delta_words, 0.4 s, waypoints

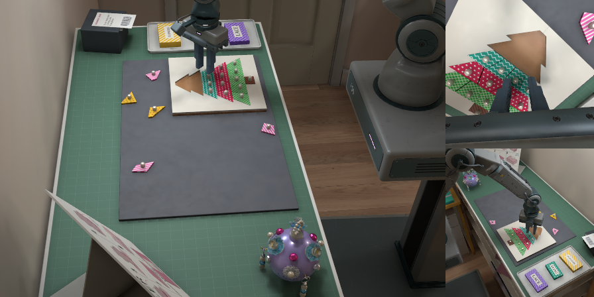R -21 866 1272, 0 100 1, -77 0 64, 25. Camera 924, 2 67 74, 100 -3 0

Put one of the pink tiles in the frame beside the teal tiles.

R left 130 down 1 away 18 tipaway 0
